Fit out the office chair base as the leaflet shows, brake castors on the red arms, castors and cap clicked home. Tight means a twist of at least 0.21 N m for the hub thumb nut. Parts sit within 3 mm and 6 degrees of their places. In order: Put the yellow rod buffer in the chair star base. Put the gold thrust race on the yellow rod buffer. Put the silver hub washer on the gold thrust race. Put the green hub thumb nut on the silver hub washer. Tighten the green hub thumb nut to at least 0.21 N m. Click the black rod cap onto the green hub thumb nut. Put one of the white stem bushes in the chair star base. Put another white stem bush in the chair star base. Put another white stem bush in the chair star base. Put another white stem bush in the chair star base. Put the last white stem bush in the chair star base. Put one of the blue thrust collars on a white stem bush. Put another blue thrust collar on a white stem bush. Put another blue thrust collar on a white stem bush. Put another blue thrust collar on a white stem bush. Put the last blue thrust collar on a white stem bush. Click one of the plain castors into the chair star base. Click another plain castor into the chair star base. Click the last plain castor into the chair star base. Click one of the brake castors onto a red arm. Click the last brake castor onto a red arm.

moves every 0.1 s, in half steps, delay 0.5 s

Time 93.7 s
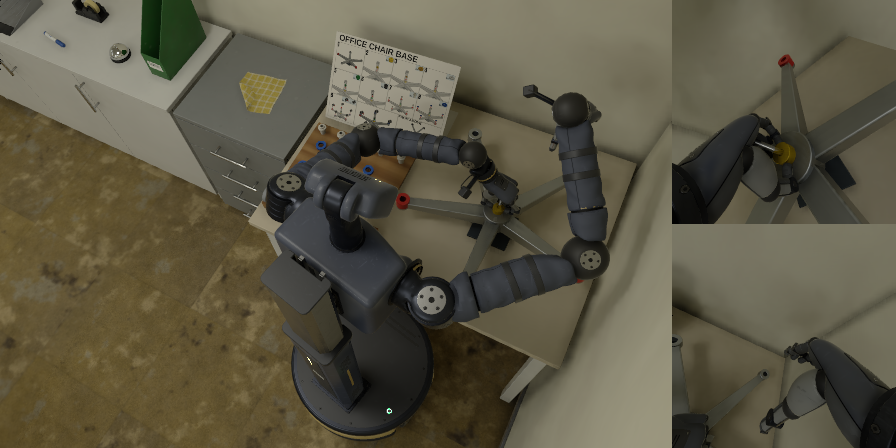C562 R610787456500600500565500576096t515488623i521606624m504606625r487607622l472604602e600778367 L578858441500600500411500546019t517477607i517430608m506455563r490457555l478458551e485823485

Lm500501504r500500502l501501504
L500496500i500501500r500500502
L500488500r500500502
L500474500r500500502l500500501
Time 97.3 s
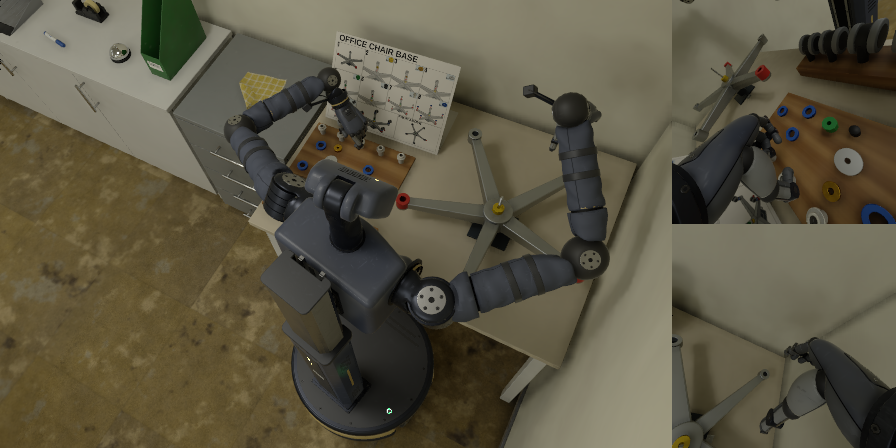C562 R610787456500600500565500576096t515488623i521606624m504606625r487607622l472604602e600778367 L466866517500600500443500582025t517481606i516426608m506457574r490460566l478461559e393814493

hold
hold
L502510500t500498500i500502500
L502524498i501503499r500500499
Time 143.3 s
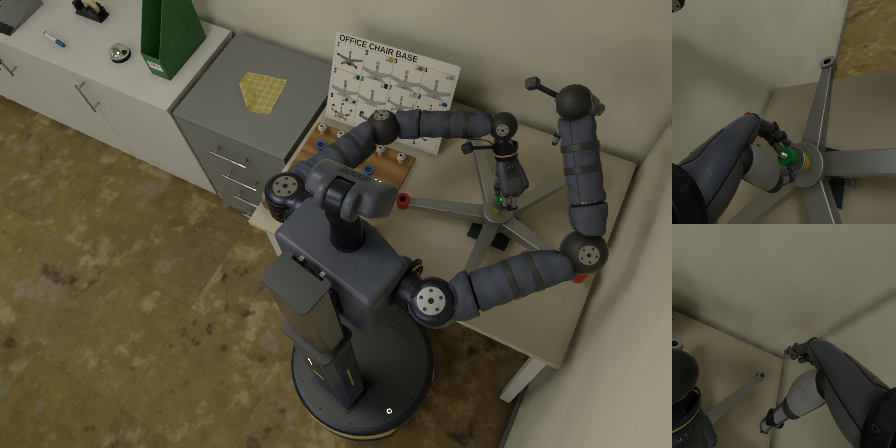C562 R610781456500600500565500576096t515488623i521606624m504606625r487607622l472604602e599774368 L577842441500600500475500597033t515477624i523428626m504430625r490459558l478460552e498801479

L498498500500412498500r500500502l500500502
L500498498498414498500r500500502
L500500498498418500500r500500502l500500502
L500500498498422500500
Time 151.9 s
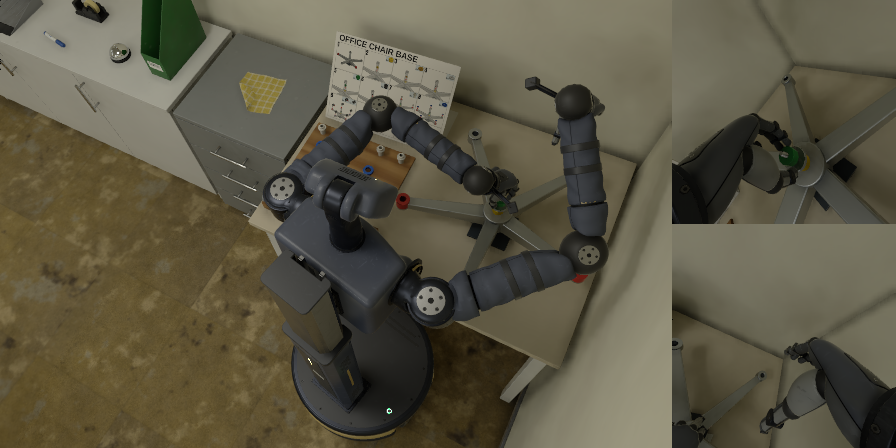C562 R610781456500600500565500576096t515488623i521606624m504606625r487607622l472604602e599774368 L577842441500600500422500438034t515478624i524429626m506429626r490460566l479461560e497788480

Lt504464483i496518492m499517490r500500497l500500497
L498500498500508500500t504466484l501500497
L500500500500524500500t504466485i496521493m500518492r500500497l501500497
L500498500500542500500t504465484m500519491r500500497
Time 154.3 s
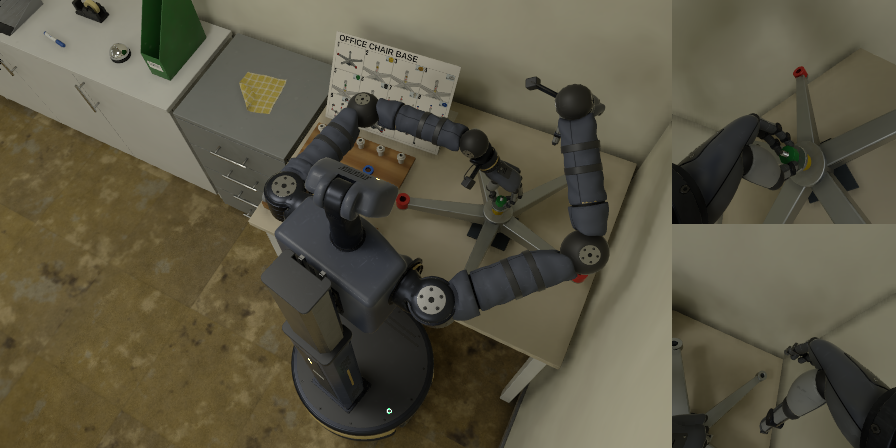C562 R610781456500600500565500576096t515488623i521606624m504606625r487607622l472604602e599774368 L578842441500600500412500547018t520470624i527436626m504438625r490457556l478458551e486798490

hold
Lt488463481
hold
Lt495481493i497513496m502509495
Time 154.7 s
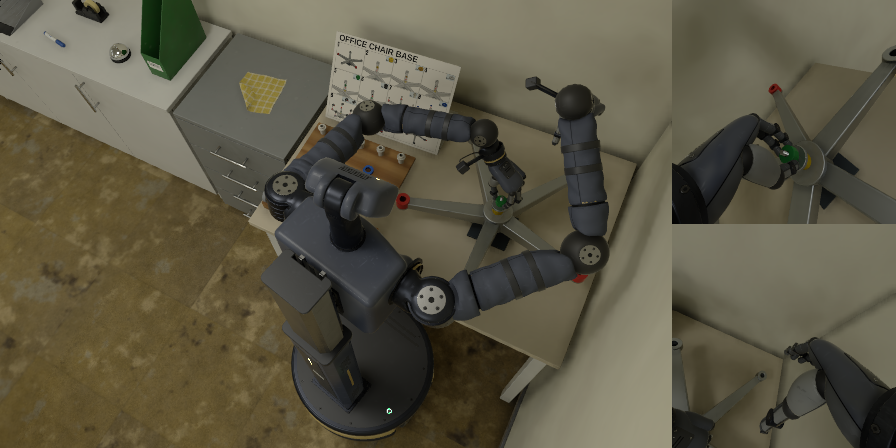C562 R610781456500600500565500576096t515488623i521606624m504606625r487607622l472604602e599774368 L578842442501600500437500578018t522469624i524434626m503439625r490457556l478458551e490803486

Lt501500500i500500501m500501500
Lt500501500i500499500m500498500
Lt499502500i500498500m499497500
Lt499503499i500496499m500497499
L498500498500502502500t497507500i500493499m500493499r500501502l500501501
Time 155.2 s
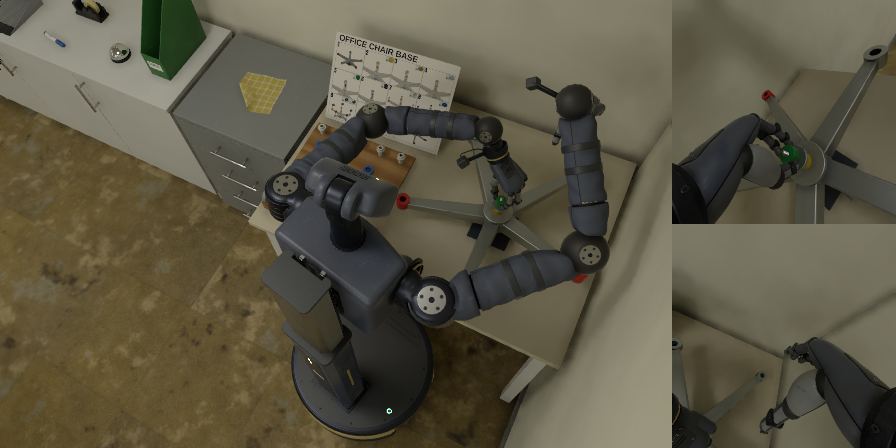C562 R610781456500600500565500576096t515488623i521606624m504606625r487607622l472604602e599774368 L578842441501600500441501581017t522469624i526434626m503439625r490457556l478458551e491803486

Lt495507500i499495499m501491499r500504504l501503503
Lt494505501m503492500r500501505l500501504
Li499500500m503497501r500501503l500501503
Lt497500500i499501500r500500506l501501505
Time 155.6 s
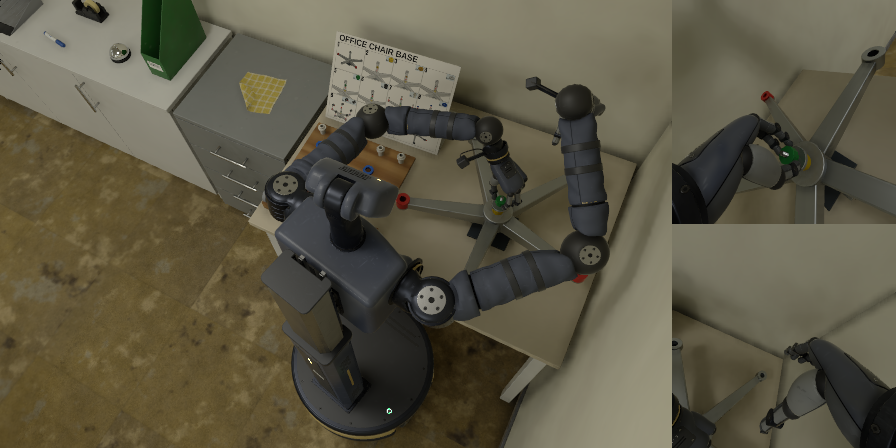C562 R610781456500600500565500576096t515488623i521606624m504606625r487607622l472604602e599774368 L577842441501600500442500582023t523472624i525432626m503436626r490457556l478458551e491803486

hold
Lt499500500r500501505l501501504
L500494500r500500502
L498484500e502486502
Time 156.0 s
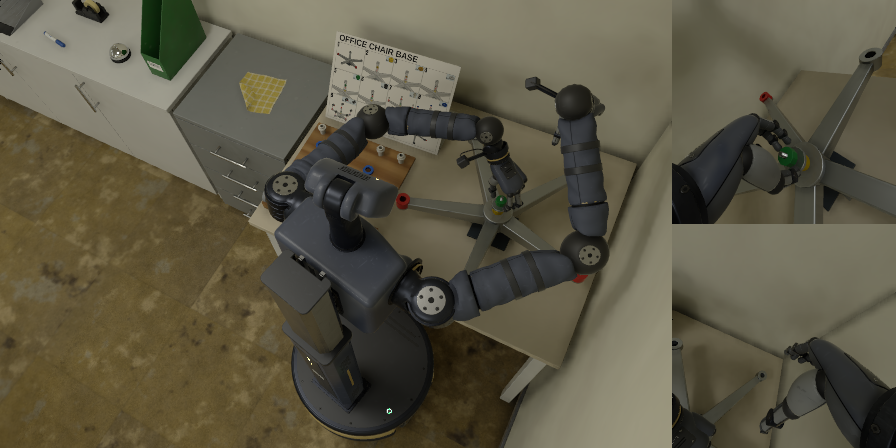C562 R610781456500600500565500576096t515488623i521606624m504606625r487607622l472604602e599774368 L577842441500600500443500582037t518479624i525427625m505427625r490459560l478460554e491803485

L498466500e502478502
L500448500e504468499
L500444500
L500458500
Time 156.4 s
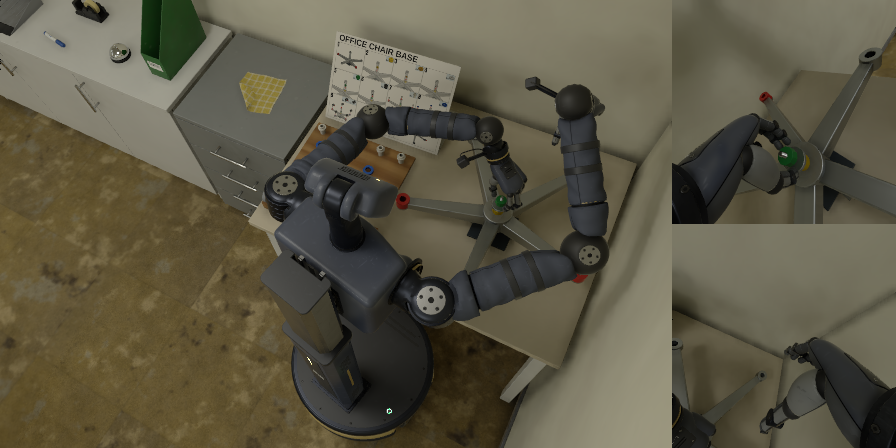C562 R610781456500600500565500576096t515488623i521606624m504606625r487607622l472604602e599774368 L577842441500600500443500582036t516479624i524427625m506427626r490460566l479461559e491803485

L500476500
L500490500
hold
hold
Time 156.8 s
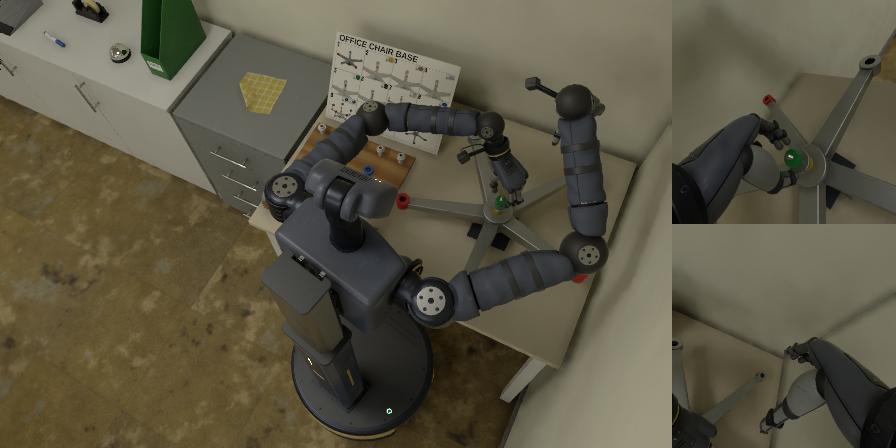C562 R610781456500600500565500576096t515488623i521606624m504606625r487607622l472604602e599774368 L577834441500600500443500582037t515479624i524428625m506427626r490460566l479461559e492797485

hold
Lt499503501i499495501m500505498
Lt499513502i497484502m499517487
Lt499524500i495474500m499527469
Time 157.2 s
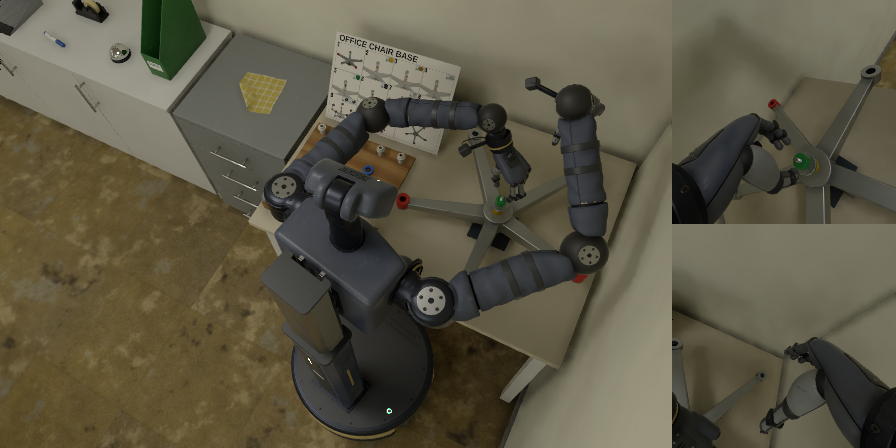C562 R610781456500600500565500576096t515488623i521606624m504606625r487607622l472604602e599774368 L577829441500600500443500582037t515479624i524428625m506427626r490460566l479461559e492795485

Lt500528498i494473497m500524460
Lt501521497i494482496m501511468
Lm501501481
Lm501500490
hold
Lm500501497
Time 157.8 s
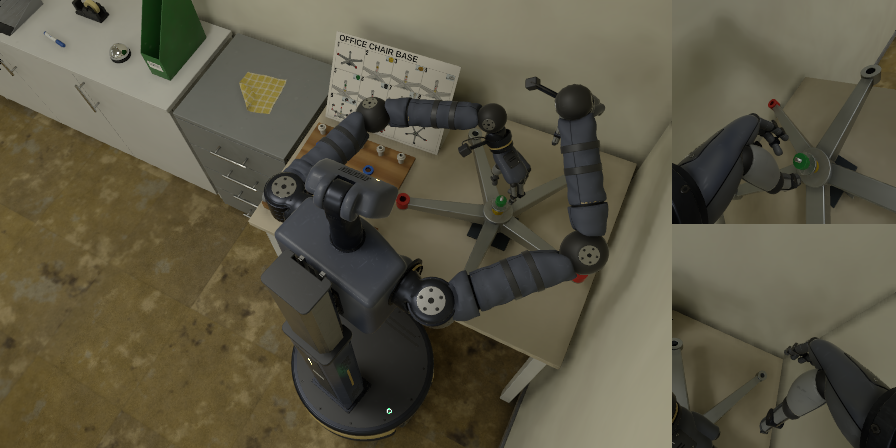C562 R610781456500600500565500576096t515488623i521606624m504606625r487607622l472604602e599774368 L577829441500600500443500582052t514496626i520407627m505450604r490460566l479461559e492795485

hold
hold
hold
hold
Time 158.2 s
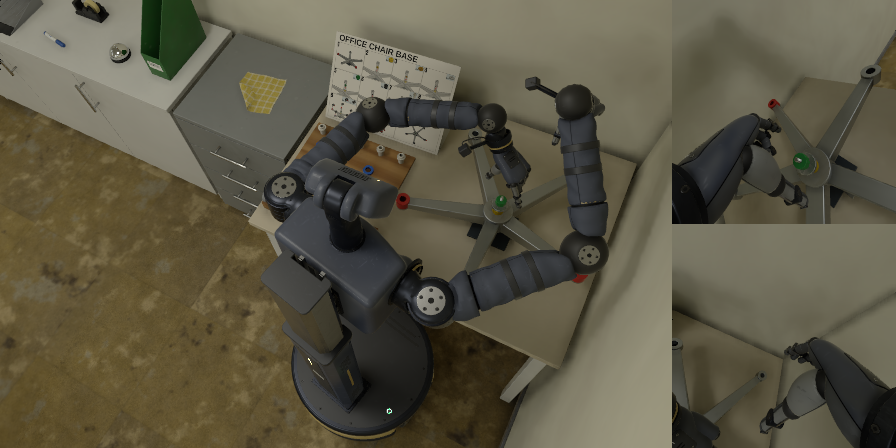C562 R610781456500600500565500576096t515488623i521606624m504606625r487607622l472604602e599774368 L577829441500600500443500582072t515512623i515394623m506456576r490460566l479461559e492795485

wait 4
L491492504t500496501i500504501
L477486510500502500500t500486501i500517502
L451486521500504500500t500484501i500518502
L426492532500506500500t500487500i500515501
L404502542500508500500t500488500i500512500e415508558
L390512546498508500500t500486500i500511500e401512558
L385520547498508502500t500486500i500511500
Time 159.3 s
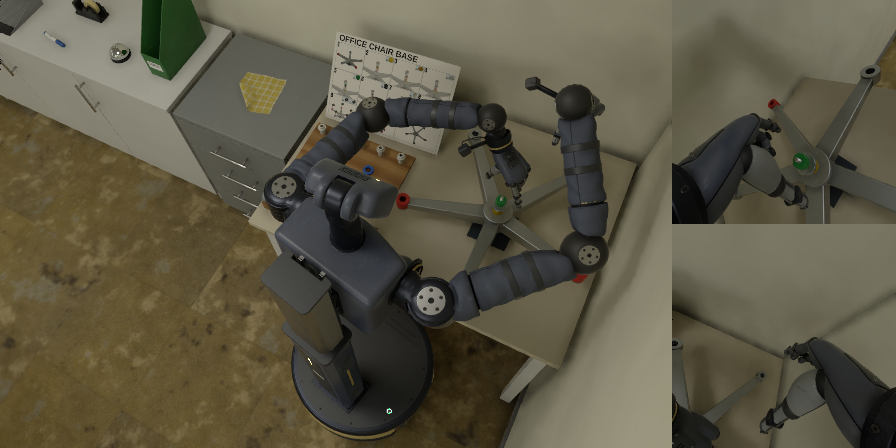C562 R610781456500600500565500576096t515488623i521606624m504606625r487607622l472604602e599774368 L576828441500600500443500582068t516510624i515397624m506457574r490460566l479461559e490795487

L385524547500510502500t500489500i500512500
L385526547500510502500t500491500i500505500
L385528547498510500500t500497500i500506500e387524524
L386530547498510500500t500498500e383516517
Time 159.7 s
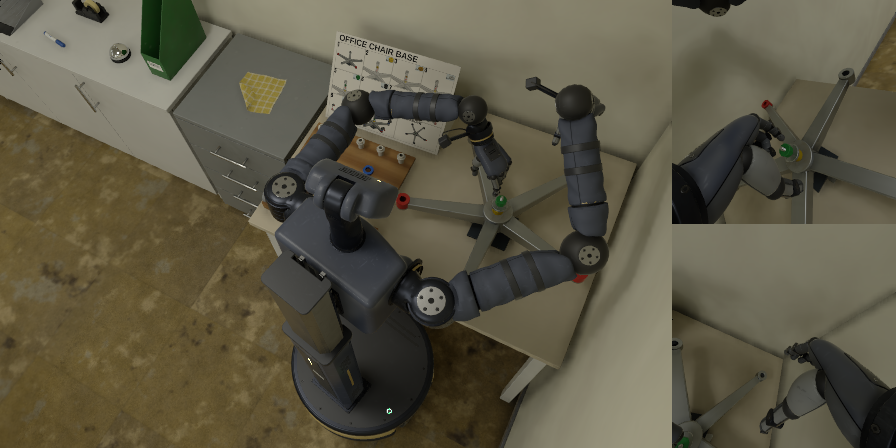C562 R610781456500600500565500576096t515488623i521606624m504606625r487607622l472604602e599775369 L559828449500600500447500585040t516492624i515417626m506457574r490460566l479461559e474797498

L387534549500508502500t500498499i500505499
L386536547500508502500t501485497i502516496m500500498r500500498l500499498
L389534548500510502500t500497499i500505499m500499500r500501500l500499500
L388536546498510502500t500489497i501510497m500500498r500500498l500499499
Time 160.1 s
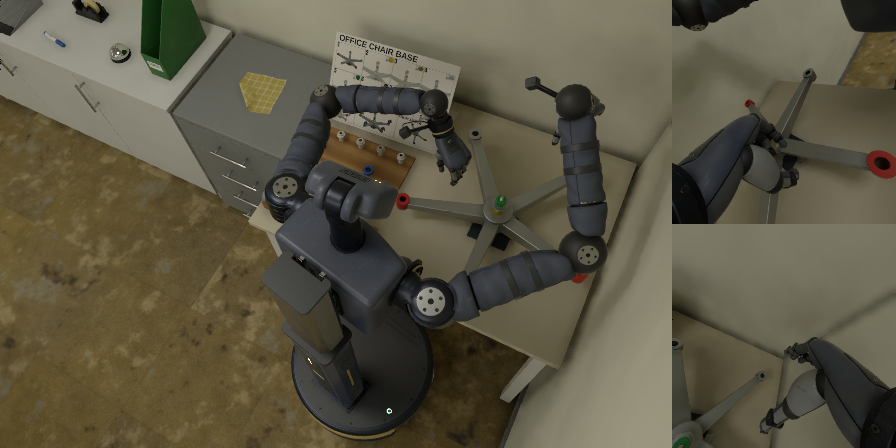C562 R610781456500600500565500576096t515488623i521606624m504606625r487607622l472604602e599775369 L535833459500600500452500588020t515478625i515428626m506457574r490460566l479461559e450802506

L388536546500510502500t499506502i498491502m500500501r500500501l500500501e386500474
L388538546500508502500i499492502e390492467
L390540546500508502500e398490461
L390544546500510500500e409490457
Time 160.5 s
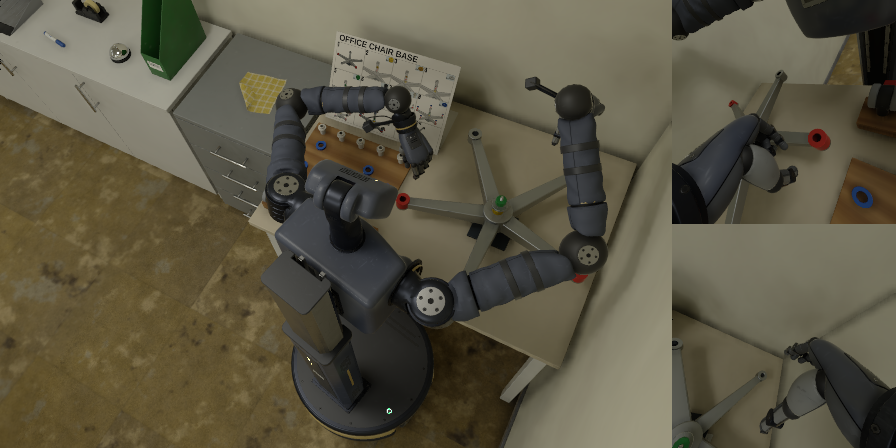C562 R610781456500600500565500576096t515488623i521606624m504606625r487607622l472604602e599775369 L511840469501600500458500591007t516470623i516439624m506457573r490460565l479461558e425806506

L390544546500510500500t500501500e419482456
L392546546500508502500
L396548543500508502500
L409548539500508502500
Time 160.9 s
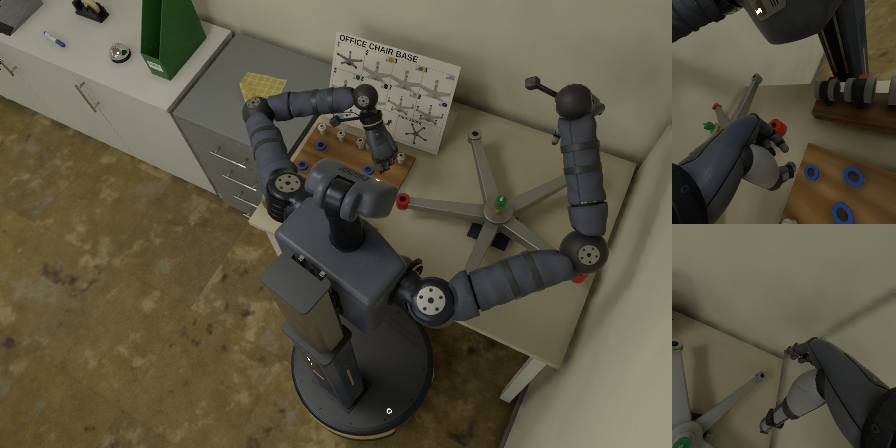C562 R610781456500600500565500576096t515488623i521606624m504606625r487607622l472604602e599774368 L485849481500600500465500594014t515474625i515433625m506457574r490460566l478461559e402805499

L426546532500508500500
L451538521
L474526513500504502500
L489514506
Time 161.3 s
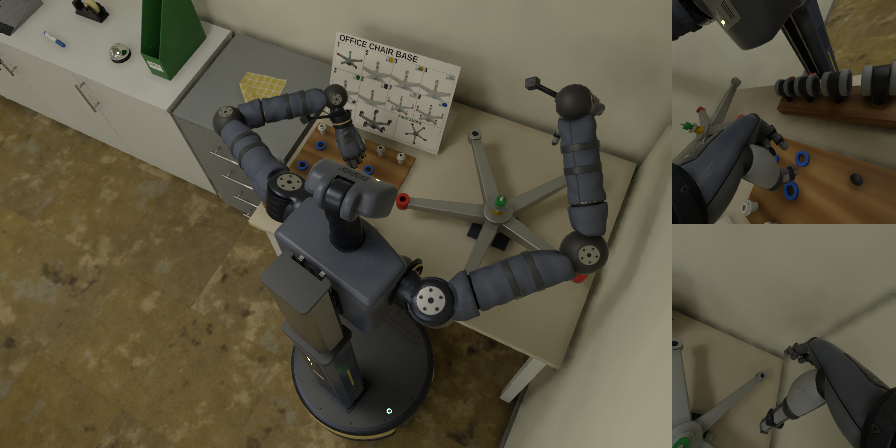C562 R610781456500600500565500576096t515488623i521606624m504606625r487607622l472604602e599774368 L464858489500600500470500595015t515474625i515432626m506457574r490460566l478461559e385801490

hold
hold
hold
hold
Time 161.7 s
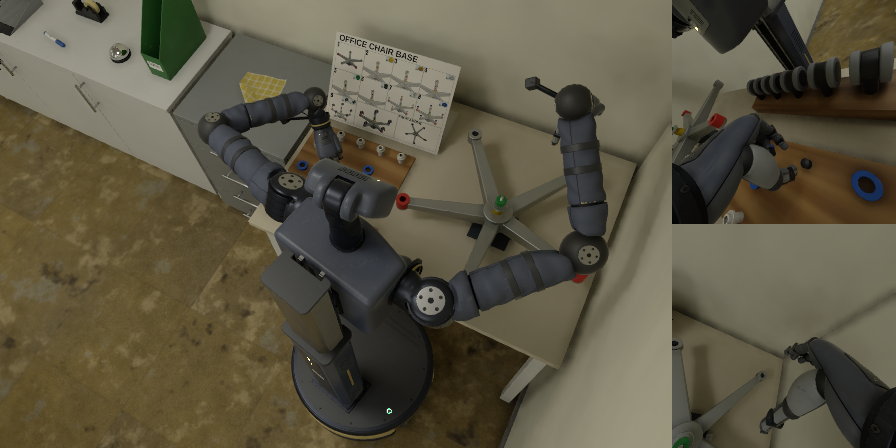C562 R610781456500600500565500576096t515488623i521606624m504606625r487607622l472604602e599774368 L451866495501600500474500597015t515474625i515432626m506457574r490460566l478461559e381800486

L502510498
L502522498
L502538498
L502548500
L500542500
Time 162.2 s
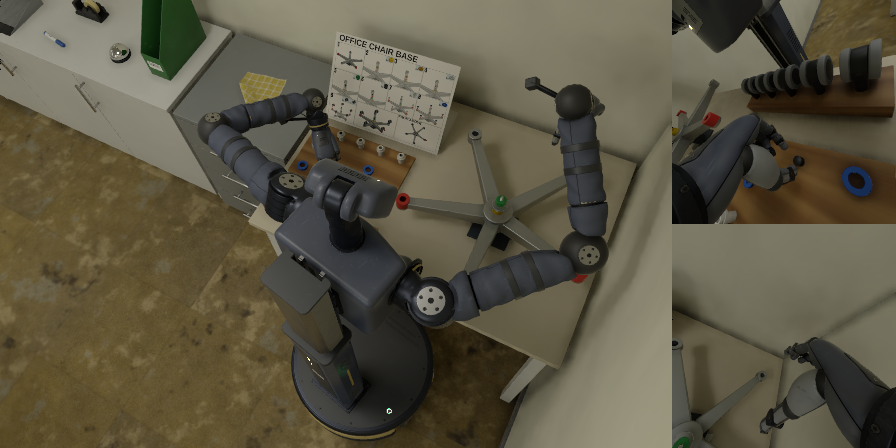C562 R610781456500600500565500576096t515488623i521606624m504606625r487607622l472604602e599774368 L450868496500600500475500597015t515474625i515432626m506457574r490460566l478461559e381800486

L498528500
L500512500
hold
hold
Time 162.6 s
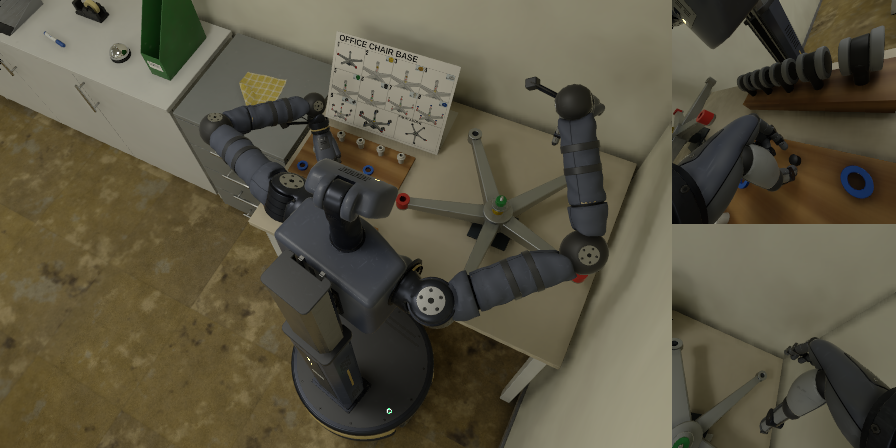C562 R610781456500600500565500576096t515488623i521606624m504606625r487607622l472604602e599774368 L450875495500600500475500597015t515474625i515432626m506457574r490460566l478461559e382802487

Lt500495500i500505500
Lt500494500
Li500506500
Lt500495500i500506500
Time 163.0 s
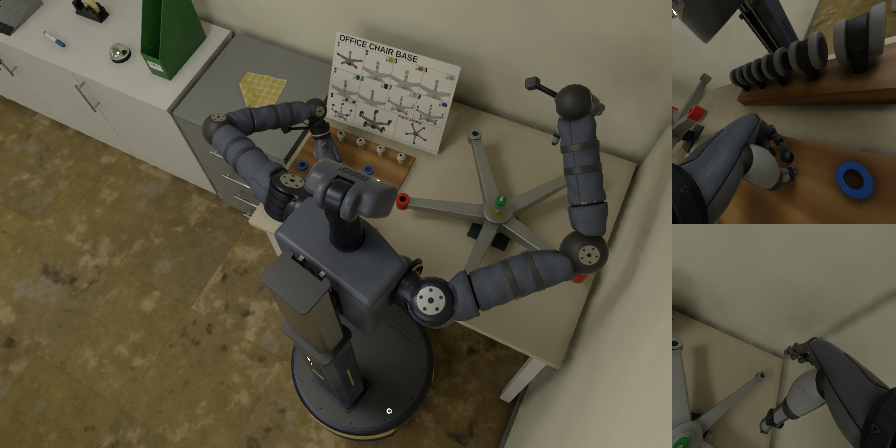C562 R610781456500600500565500576096t515488623i521606624m504606625r487607622l472604602e599774368 L450879495500600500475500597015t515474625i515432626m506457574r490460566l478461559e383803488

Lt500495500i500506500
Lt500499499i500503499
Lt501489496i502512495m500500499r500500499l501500499
L500502500t502478492i504522491m500500497r500500497l501500497
L500500500t503471488i505526488
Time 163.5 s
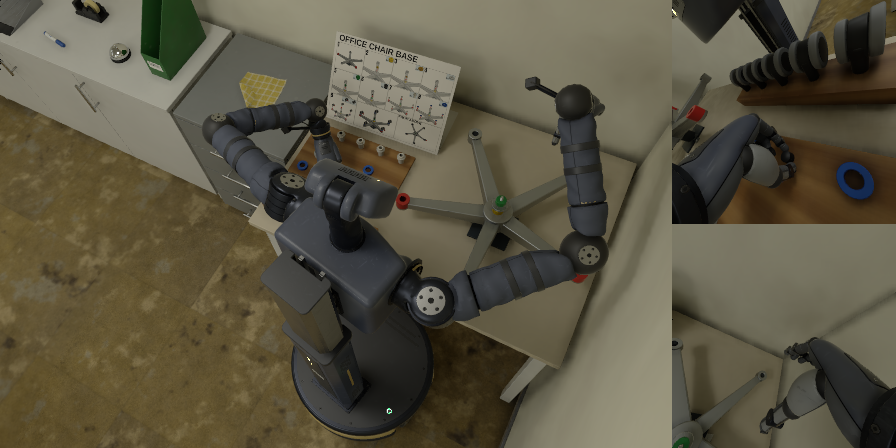C562 R610781456500600500565500576096t515488623i521606624m504606625r487607622l472604602e599774368 L450878495500600500475500597007t515469625i515437626m506457574r490460566l478461559e383803488

L500490500m500500497r500500497
L502480498t504472488m500500497r500500497l500500498
L513468494i505526488m500500497l501500498
L528456489t505473489m500500497r500500497l501499498
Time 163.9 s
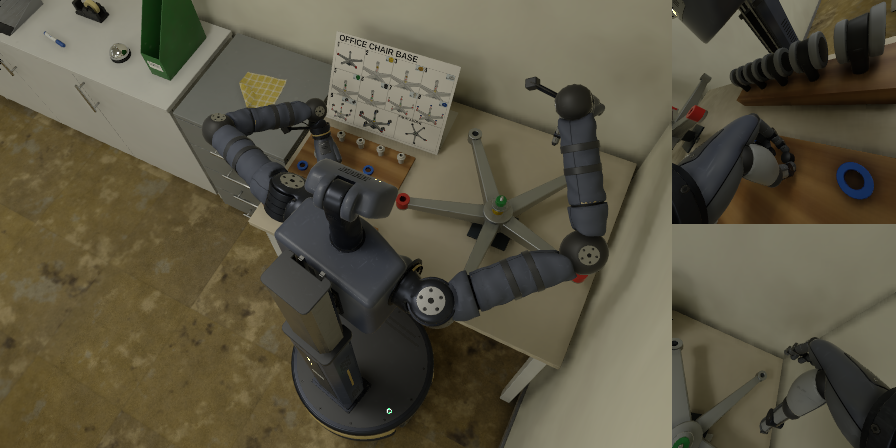C562 R610781456500600500565500576096t515488623i521606624m504606625r487607622l472604602e599774368 L450879495500600500475500597005t515468624i516440625m506456574r490460565l479461559e383803488

L555448478m500500497r500500497l500499498
L578444468
L595444461m500500497r500499498l500500498
L602446457e567514543
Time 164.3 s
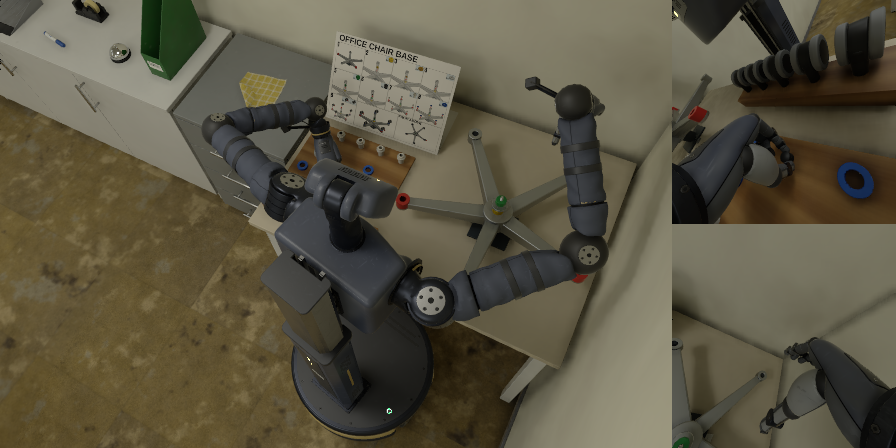C562 R610781456500600500565500576096t515488623i521606624m504606625r487607622l472604602e599774368 L450876495500600500475500597003t514467624i516441625m506456570r490460561l479461556e383802487

R500500500 L608450456t506473488m500500497r500499498l500499498
L608452456
L608456454
L608458454500498498500t505473489m500499499r499498499
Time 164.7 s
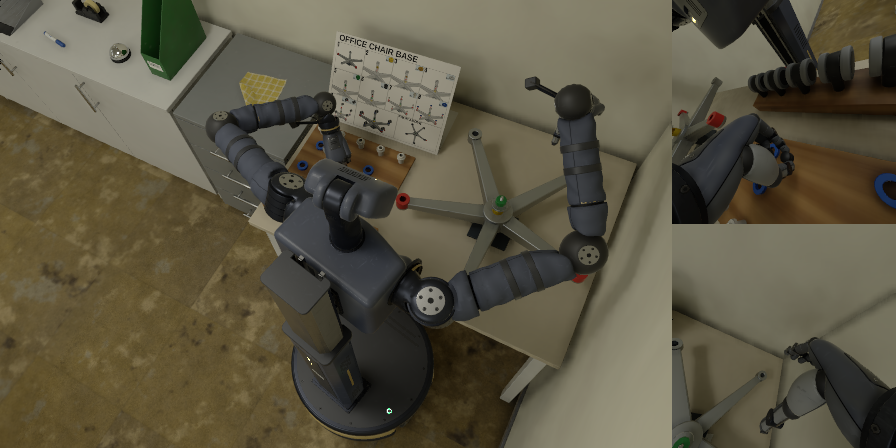C562 R610781456500600500565500576096t515488623i521606624m504606625r487607622l472604602e599774368 L463865490500600500475500597003t514467624i516441625m506456567r490460559l479460553e390805492

L610458454500494498500e603500528
L610460454500488498500e605490522
L610460454500484500500
L610462454500484500500
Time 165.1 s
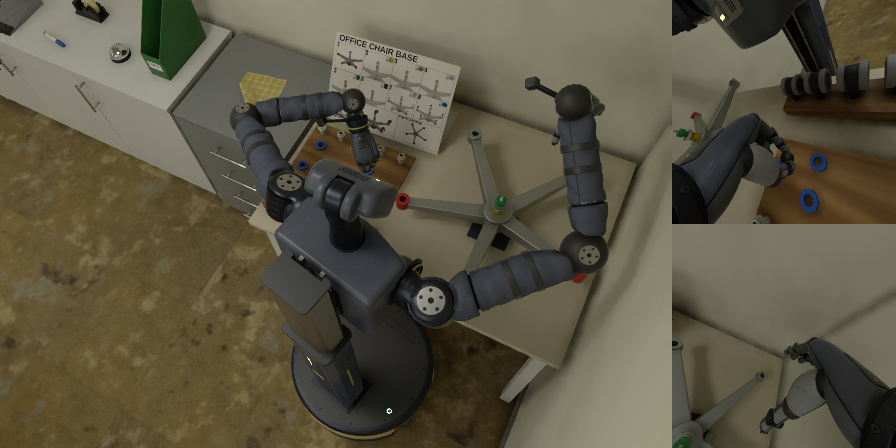C562 R610781456500600500565500576096t515488623i521606624m504606625r487607622l472604602e599774368 L486854480499600500475500597003t515467624i516441625m507456563r491459557l478459551e409808502

L610464456500484498500
L610466454500484498500e604482491
L610466454500482498500e603474486
L612466454502482498500e604474477
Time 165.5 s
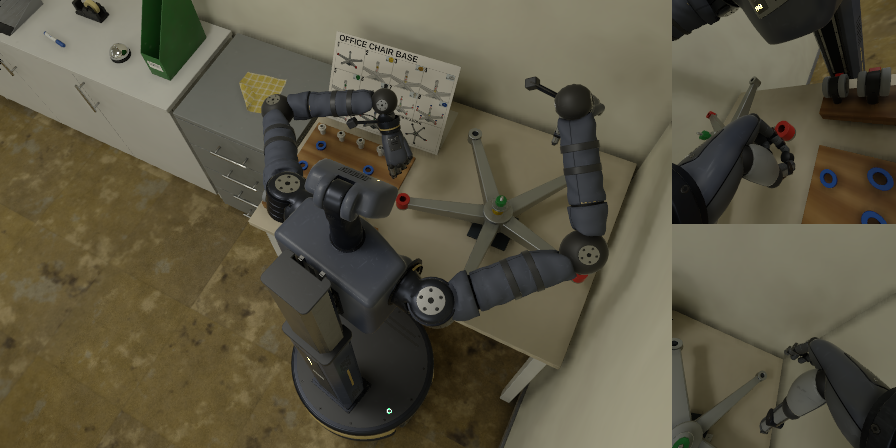C562 R610781456500600500565500576096t515488623i521606624m504606625r487607622l472604602e599774368 L509845470499600500470500595004t515467624i516441625m507455563r490457556l478459551e432807506

L612470454502482498500e604478469
L612472454500484498500e601474462
L612476456500484498500e598472456
L612478456502484498500e592470449
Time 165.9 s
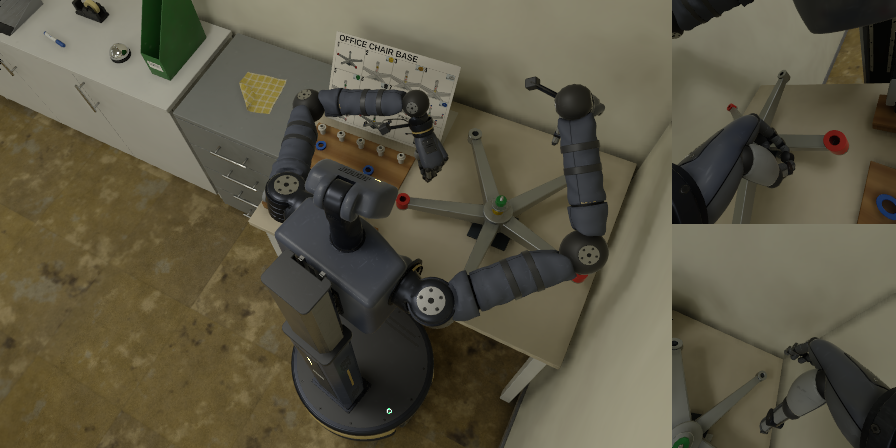C562 R610781456500600500565500576096t515488623i521606624m504606625r487607622l472604602e599774368 L533838460499600500459500591004t515467624i516441625m507455563r490457556l478459551e455803505

L600486460502484498500
L585494466500486498500
L557506478500490498500
L535510490
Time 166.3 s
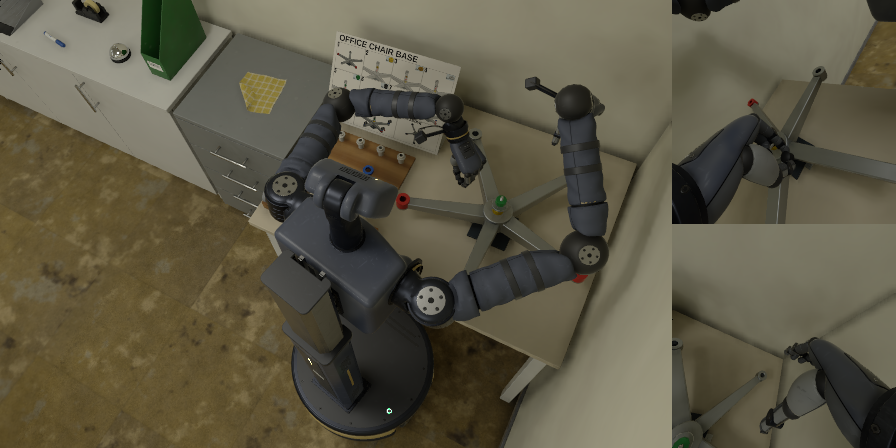C562 R610781456500600500565500576096t515488623i521606624m504606625r487607622l472604602e599774368 L556831450499600499448500585004t515467624i516441625m507455563r490457556l478459551e477798496

L514508498
L502504500500498500500
hold
hold
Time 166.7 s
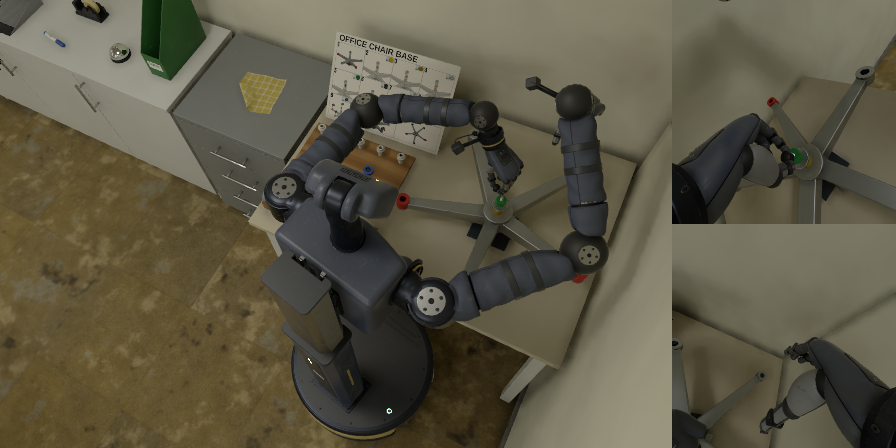C562 R610781456500600500565500576096t515488623i521606624m504606625r487607622l472604602e599775369 L576829441499600500439500579004t515467624i516441625m507455563r490457556l478459551e491795486

L494508501
L490518502
L490524502
L494522501
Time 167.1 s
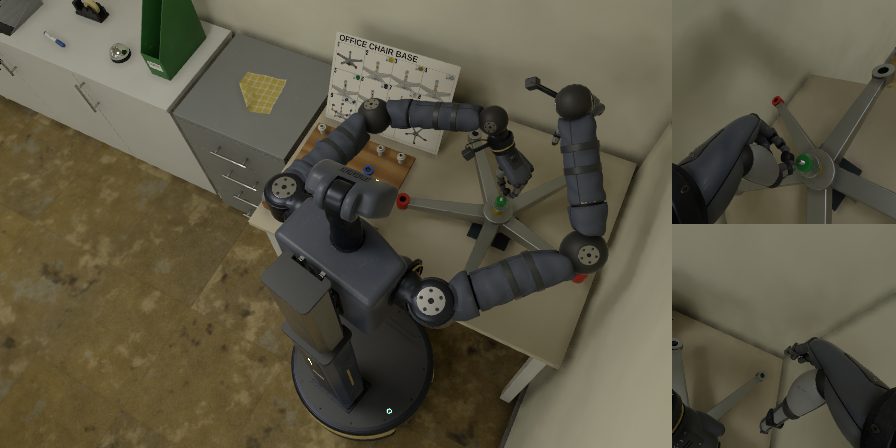C562 R610781456500600500565500576096t515488623i521606624m504606625r487607622l472604602e599775369 L579830440499600500438500578004t515467624i516441625m507455563r490457556l478459551e493796485

L498518498
L500514498
hold
hold
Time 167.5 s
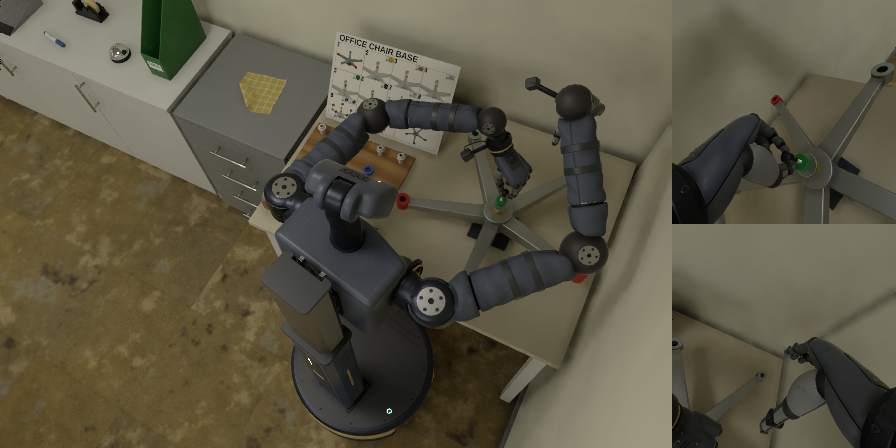C562 R610781456500600500565500576096t515488623i521606624m504606625r487607622l472604602e599775369 L578833441500600500438500578004t515467624i516441625m507455563r490457556l478459551e491797486

hold
L500506500t505468485i506530485
L500512500t507458476i509539476
L500518502t507456475i509541474
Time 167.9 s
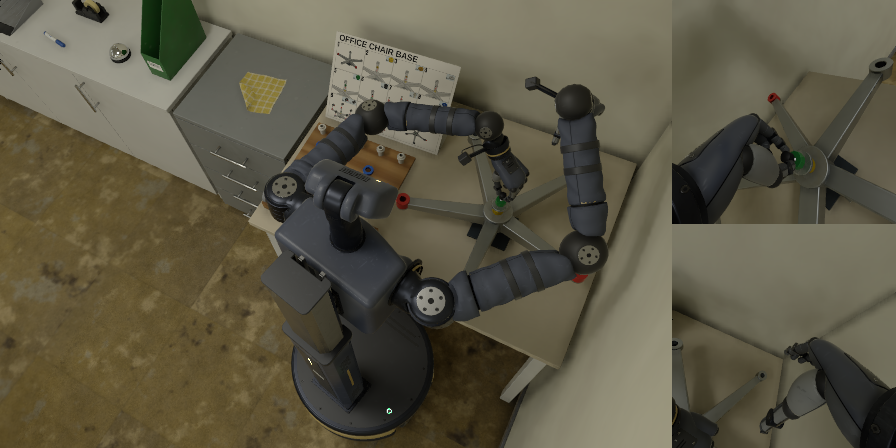C562 R610781456500600500565500576096t515488623i521606624m504606625r487607622l472604602e599775369 L578836440499600500438500578004t515467624i516441625m507455563r490457556l478459551e491799486

L500524502t508456474
L500528500t507457475i510542473
L500532500
Le500506500
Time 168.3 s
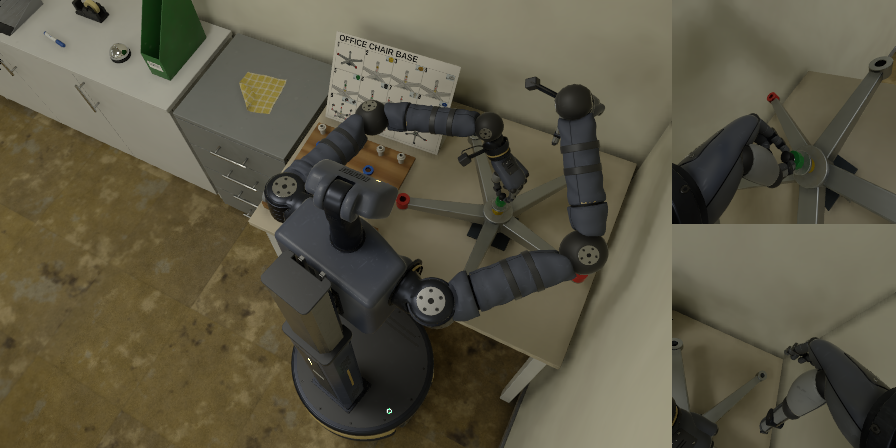C562 R610781456500600500565500576096t515488623i521606624m504606625r487607622l472604602e599775369 L578837440500600500438500578004t515466624i516441625m507455563r490457556l478459551e491800486

hold
hold
hold
L502520502
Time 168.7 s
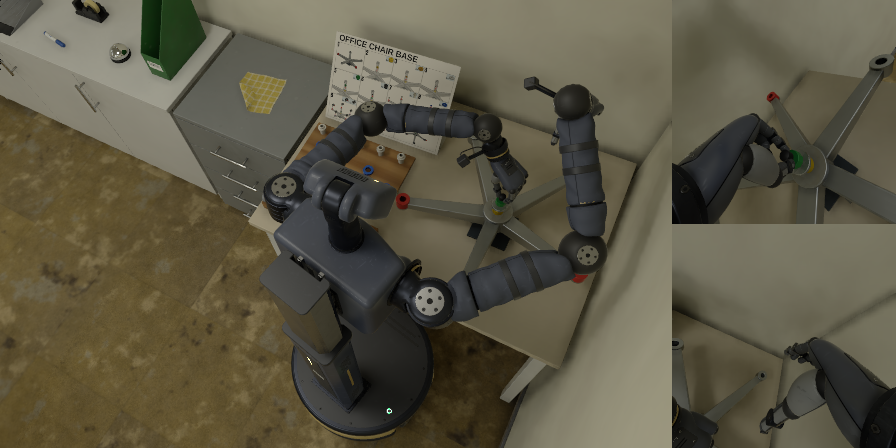C562 R609781456500600500565500576096t515488623i521606624m504606625r487607622l472604602e599775369 L577838440501600499437501578002t516465623i516440625m507455563r490457556l478459551e491801486

L502510502
L502500502
L502492500
L500492500
